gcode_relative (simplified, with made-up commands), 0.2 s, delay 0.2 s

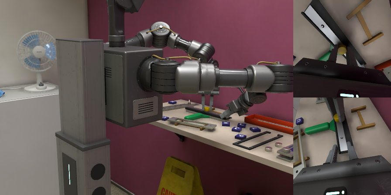R 570 -138 31, 2 77 -64, 100 -2 0, 30. L 576 -21 42, 0 0 -100, 62 -78 0, 25. Base. Camera -714 -1080 468, 63 74 -22, 76 -65 0

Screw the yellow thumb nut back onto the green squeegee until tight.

T2 G91 G1 X0.3 Y0.4 Z0.3 A-0.1 B0.0 C-24.0 S19.5
